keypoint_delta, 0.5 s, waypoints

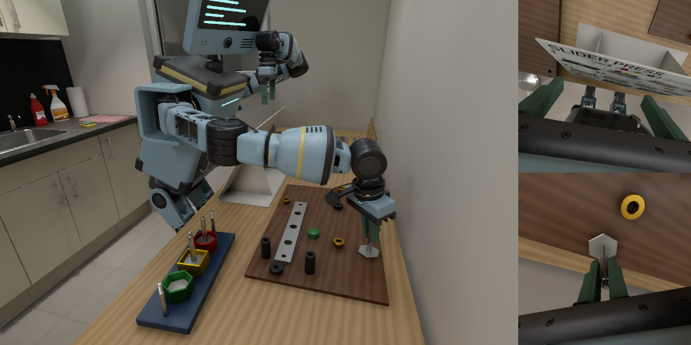R 261 412 563, 20 98 7, -33 0 94, 11. L 33 166 1133, 0 100 0, -29 0 -96, 110. Base. Camera 478, -1 39 92, 100 3 0

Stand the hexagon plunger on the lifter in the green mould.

R470459493499500504501500495 L500500500 B500500500
